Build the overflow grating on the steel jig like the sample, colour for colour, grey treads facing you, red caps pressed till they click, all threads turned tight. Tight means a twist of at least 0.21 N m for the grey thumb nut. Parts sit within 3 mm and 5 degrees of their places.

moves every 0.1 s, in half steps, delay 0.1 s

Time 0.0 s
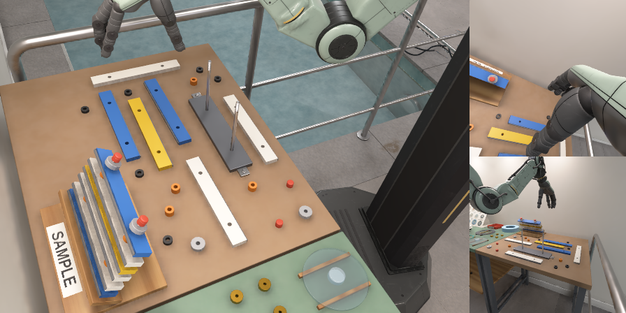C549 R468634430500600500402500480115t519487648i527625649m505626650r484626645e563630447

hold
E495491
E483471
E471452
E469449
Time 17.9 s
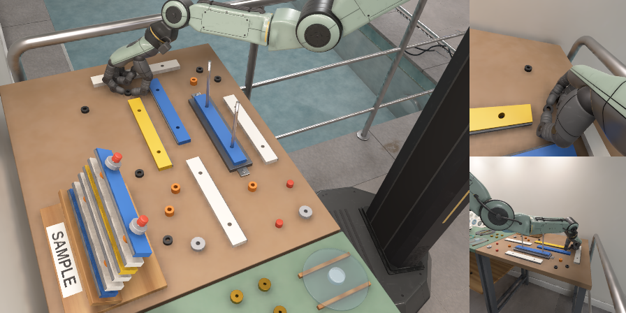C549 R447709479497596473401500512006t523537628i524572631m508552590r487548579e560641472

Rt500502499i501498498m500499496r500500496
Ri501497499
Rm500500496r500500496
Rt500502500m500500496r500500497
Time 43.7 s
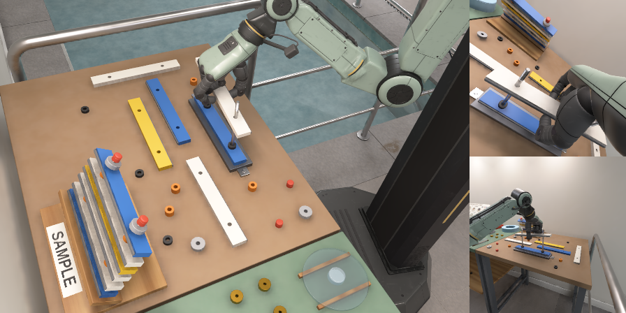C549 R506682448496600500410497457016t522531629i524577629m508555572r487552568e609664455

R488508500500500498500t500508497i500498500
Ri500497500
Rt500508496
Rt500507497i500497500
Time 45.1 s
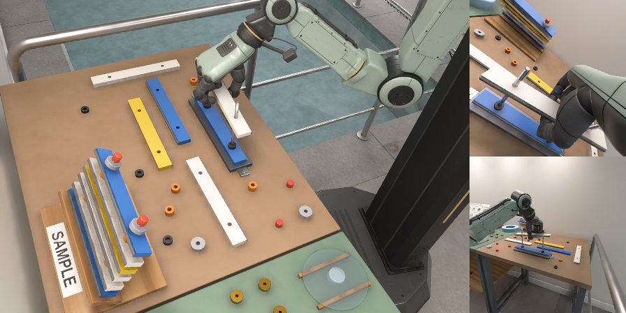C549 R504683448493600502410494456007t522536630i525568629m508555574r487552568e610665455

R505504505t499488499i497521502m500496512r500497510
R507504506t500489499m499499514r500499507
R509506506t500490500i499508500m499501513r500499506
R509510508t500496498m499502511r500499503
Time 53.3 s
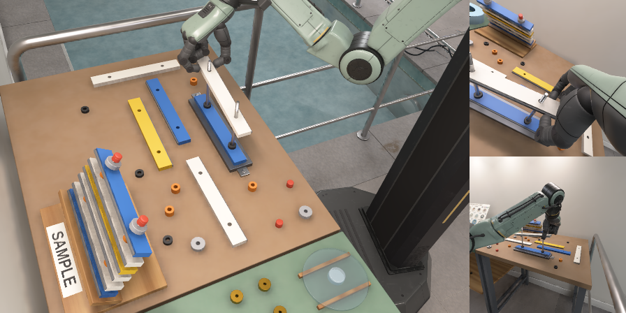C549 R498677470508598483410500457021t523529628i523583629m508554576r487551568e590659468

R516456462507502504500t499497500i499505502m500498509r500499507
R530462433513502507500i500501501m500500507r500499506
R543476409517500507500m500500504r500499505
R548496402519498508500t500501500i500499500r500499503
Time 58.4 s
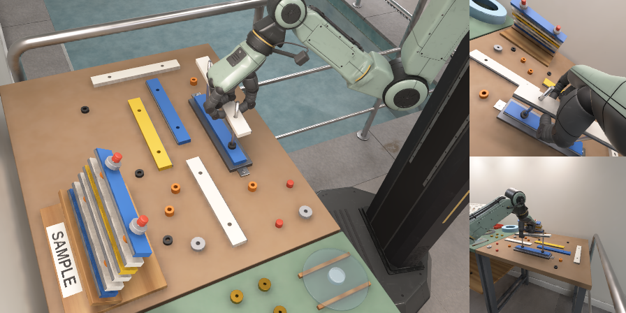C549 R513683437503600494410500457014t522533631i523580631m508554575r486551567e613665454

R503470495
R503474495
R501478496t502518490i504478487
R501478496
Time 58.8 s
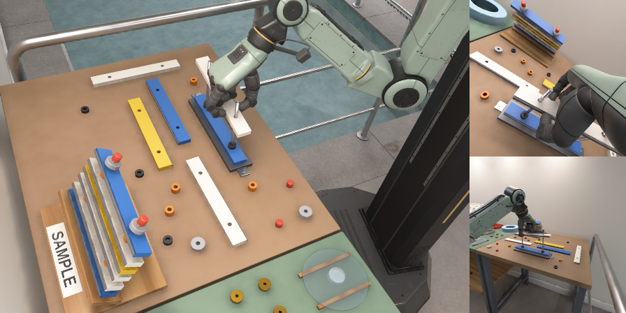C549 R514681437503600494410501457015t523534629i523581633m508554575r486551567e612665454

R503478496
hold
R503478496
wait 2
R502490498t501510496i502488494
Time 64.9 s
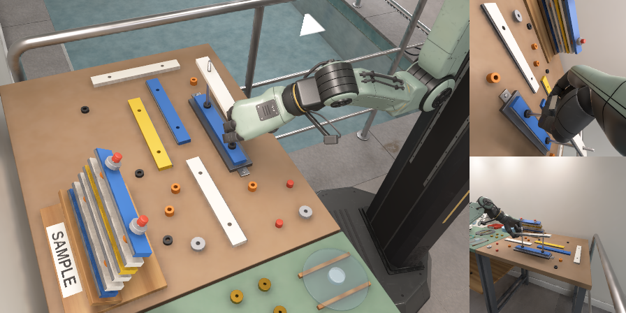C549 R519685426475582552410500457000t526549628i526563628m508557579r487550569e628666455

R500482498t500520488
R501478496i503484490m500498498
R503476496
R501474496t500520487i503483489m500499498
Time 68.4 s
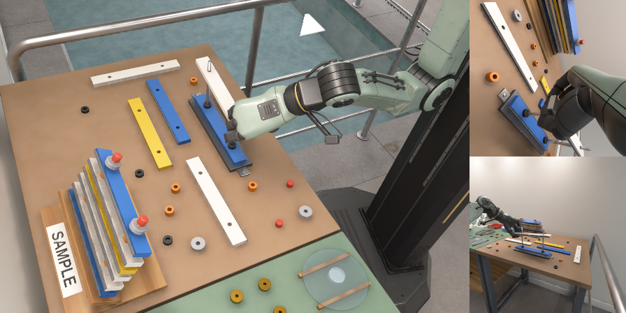C549 R519684426475581554410501456000t527549631i526562632m509555576r487552568e627666455

hold
R503458495490500508500
R503458495484502517500
R503458495483502523500
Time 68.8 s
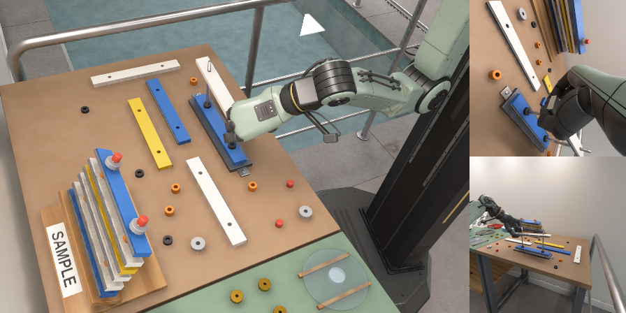C549 R519685426478580556410506456000t528549632i525562631m509555576r487552568e626666454

R503458495483500523500
R503458495487500516500
hold
R503456496496502497500t500524483
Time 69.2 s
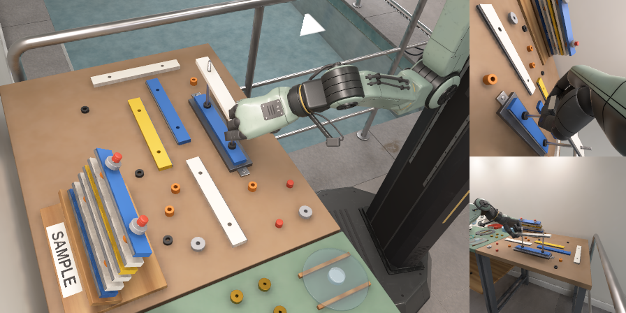C549 R519685426468580550411492456000t526550631i525562632m509555576r487552568e632666458

R505456497500502490500
R503456495497500493500
hold
Rt500525483
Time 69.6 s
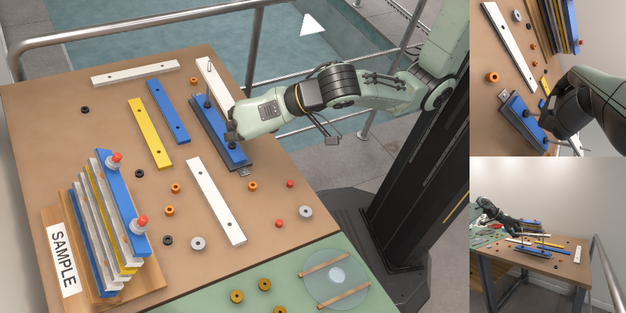C549 R519685426473580553410499456000t526549631i525562632m509555576r487552568e629666456

hold
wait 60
R503460495493502503500
R503464496
R503470496
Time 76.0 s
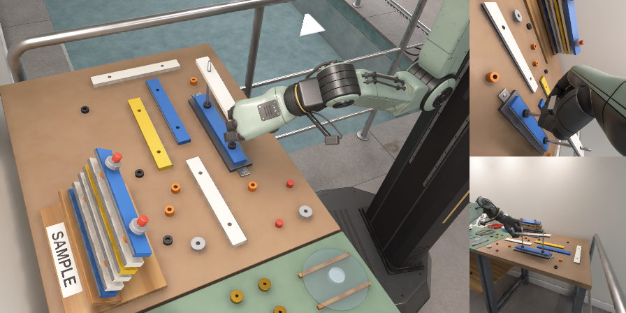C549 R519685426473580553410499456000t527550631i525562632m509555576r487552568e629666456

R503476496
R503480496
R503482496
hold
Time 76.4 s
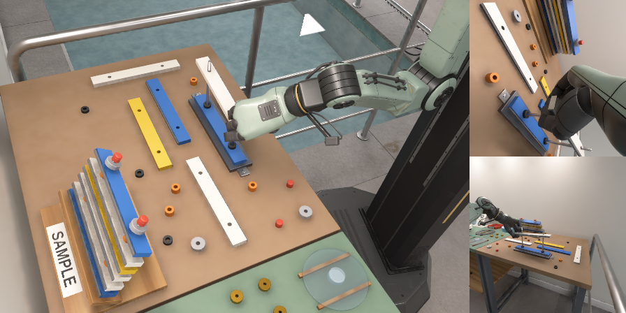C549 R519685426472580553410498456000t526550631i525562631m509555576r487552568e629666456

hold
hold
R502492498t500520486i504484488m500499501r500499501
R502502500t498504494i501501496m500498505r500498505
R504502501t496483499i497521500m500497507r500499507
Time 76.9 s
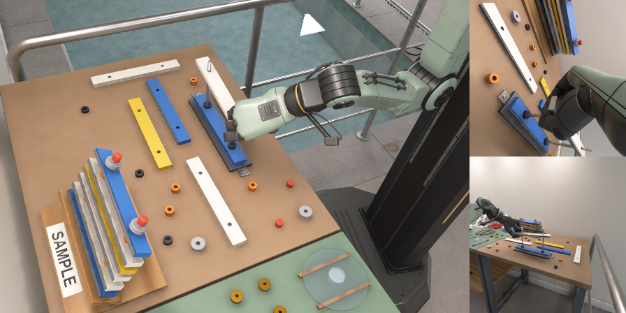C549 R518685426472581552410497456000t526550631i525562631m509554577r487552568e629666456

Rt497474499i497526500m499499511r500497509
Rt497473500i497525500m499500510r500498508
R504504501t498483499i498515499
Rt499495499i499504499r500500502
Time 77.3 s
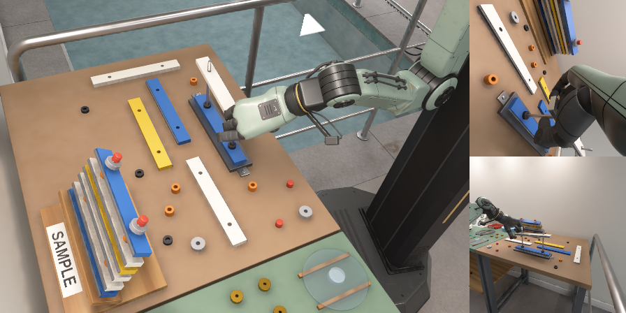C549 R518685426472581551410496456028t522524629i522589630m508552588r487548579e629666456

Ri500499500
R502504500t500502500m500501502
R502498500m500501503
R504486499i500499500m500501502
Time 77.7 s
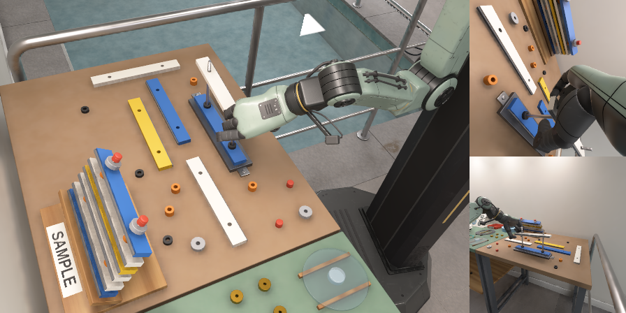C549 R519684426472581551410496457030t521522629i522591630m508552590r487548580e629666456

R505470497
R500454500495500497500m500500499
R494442511487500493500
R486440528482502488500
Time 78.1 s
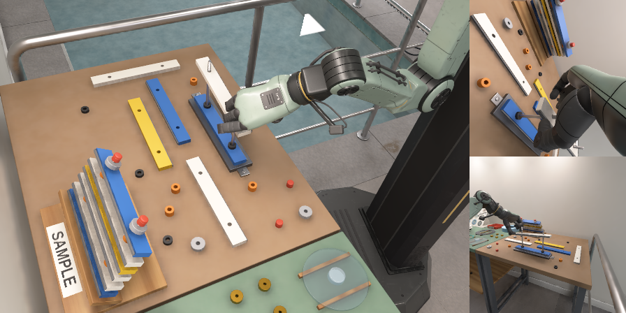C549 R519677426473583548410496457030t521523629i522590630m508553591r487548580e627666454

R480446541477502485500
R476452548473502484500
R473460554472502486500
R472476560474500487500
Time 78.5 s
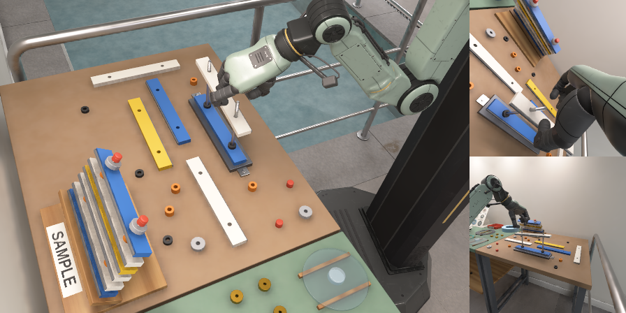C549 R515666434483593531409497458030t521523629i522590630m508553590r487548580e616666451

R471486562476500487500
R469490563476500487500
R467496571476500487500
R464502576478500487500
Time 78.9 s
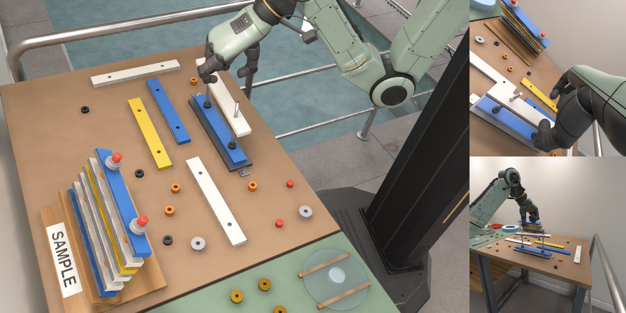C549 R508663447492599513409498458030t521523629i522590630m508553590r487548580e604664453

R461506582478498487500
R457510589477498485500
R457514589478500487500
R466518569484500491500
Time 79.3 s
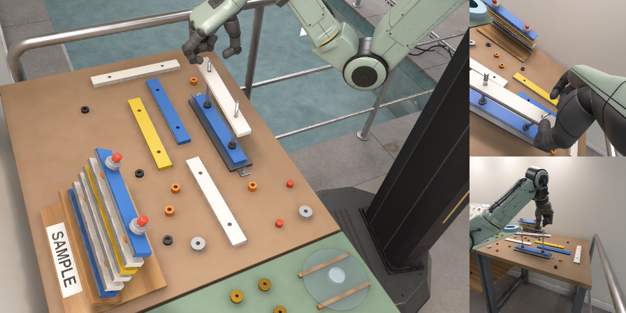C549 R501665462502600497410500457030t521523629i522590630m508553590r487548580e591660463

R479522543491500494500
R492526519496500499500
R497526504
R500526498
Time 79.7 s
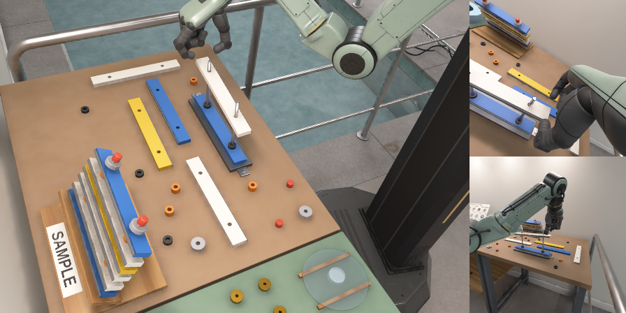C549 R496671473507599487410500456030t521523629i522590630m508553590r487548580e586657469

R500524500
R500520500
R500512500
hold
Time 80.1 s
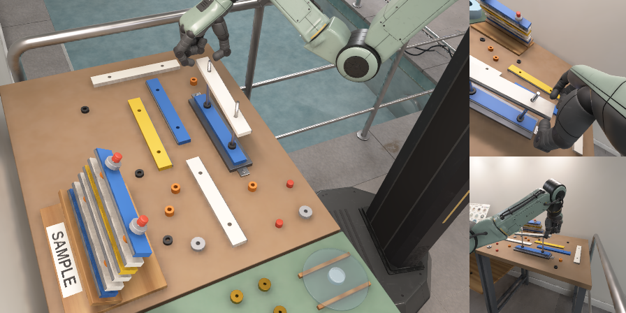C549 R496675473506599488410500456030t521523629i522590630m508553590r487548580e588658468

hold
R500498500t501500500i500499500
R500496500t501504500i500496500
Ri501495500
Rt500504500i500495500
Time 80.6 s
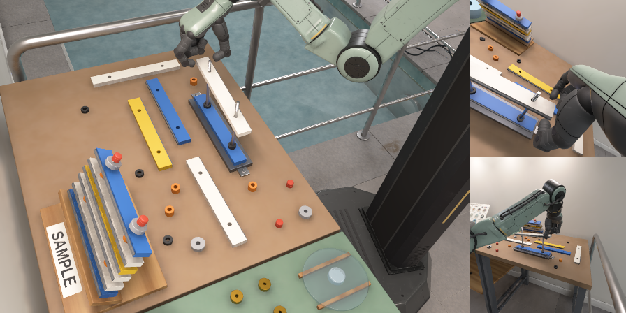C549 R496675473506599488410500456028t522523629i522589630m508553590r487548580e588658468

R500498500t500504500i500495500
Ri500495500
Rt500503500i500495500
Rt500503500i500495500
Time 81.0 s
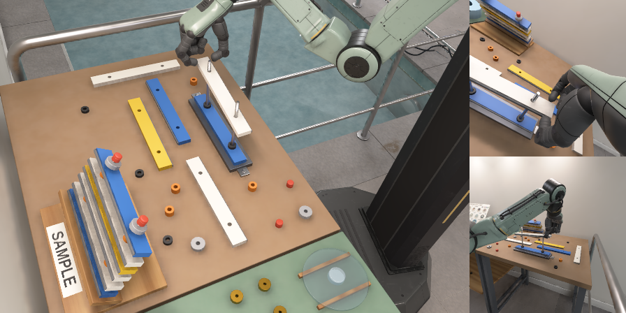C549 R496675473506599488410500456020t522529629i523582630m508553590r487548580e588658468

Rt500503500i500500501
Rt500503500i500501500
Rt501506498i501493497m500500498r500500498
Rt502513494i503484493m500499496r500500496
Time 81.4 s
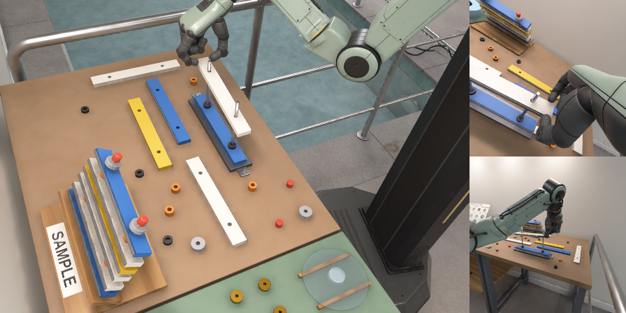C549 R496675473506599488410500456016t522532629i523581631m508553590r487548580e588658468

Rt502519491i504479489
Ri504479490m500500496r500500496
Rt502521491i504478490m500500496r500500497
R502502500m500500496r500500497
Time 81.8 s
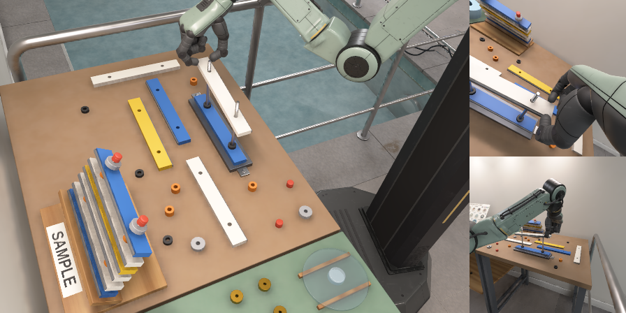C549 R496675473506599488410500456016t522531629i523579630m508552585r487548575e588658468

R502504498m500500496r500501497
R502508498
R502510498m500500496r500501497
R502514498
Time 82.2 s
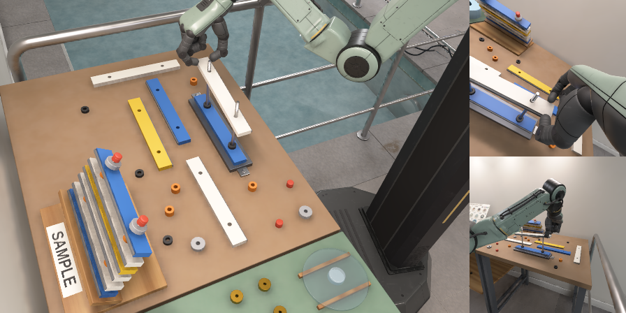C549 R496675473506599488410500456016t523531629i524579631m508552580r487549572e588658468

R502518498500500498500m500501497r500501497
R502520498
R502522498
R502524498m500501499r500501499
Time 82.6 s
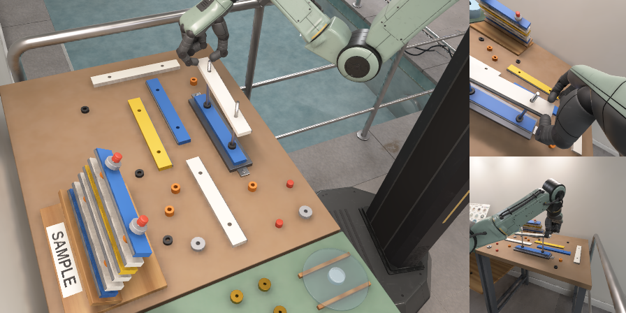C549 R496675473505599488410500457016t523531629i524579631m508553577r487550568e588658468

R502526498
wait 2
R502526498
R502528498
R502530498
R502534498
R502534498
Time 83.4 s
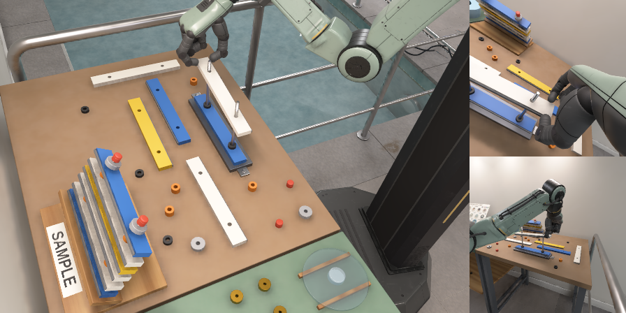C549 R496675473505599488410499456017t523531629i524579630m508554576r487551568e588658468

R502534498
R502534498
R502536498
R502536498
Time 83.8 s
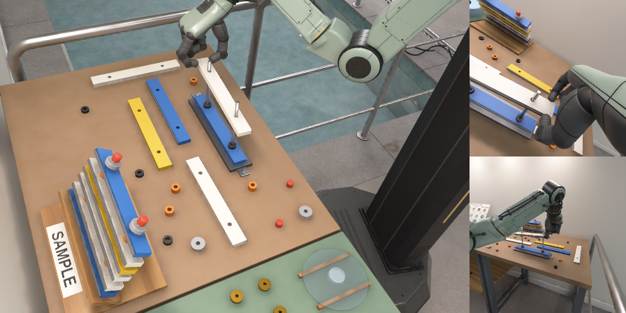C549 R496676473505599488410499456017t523531628i524580630m508554576r487551568e589658468

R502536498
hold
hold
hold
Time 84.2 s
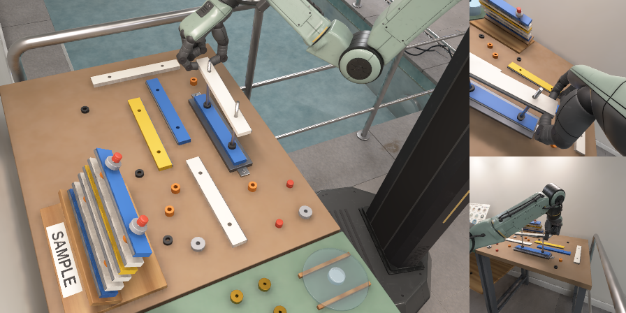C549 R496678473505599488410500456015t523532627i524578629m508554576r487551568e590659468

R502516498t500510497i501489497
R502512498t500500499i500499500
R500506498t500499500i500499500
R500498498i500499500
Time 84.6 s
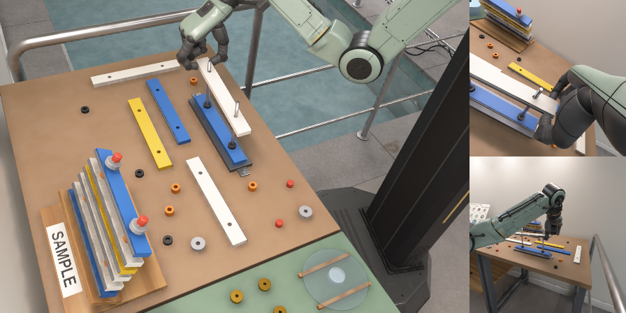C549 R496678473506599488410500456017t523531627i524580629m508554576r487551568e590659468

R500490498t500499500i500499500
R500484498t500499499i500500499
R500478498t500496501i500502499
R502478498t500496500
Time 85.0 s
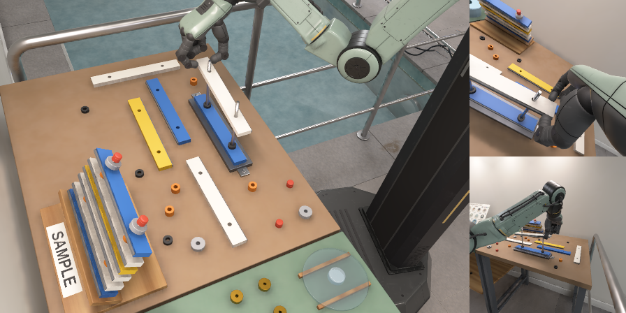C549 R496676473506599488410500456019t523530627i523581629m508554576r487551568e589658468

R502484500t500498500i500503500m500499502r500499502
R500490500i500503501m500499506r500498506
Rt499501501i499502501m500498509r500499506
Ri499502501m500499509r500499507
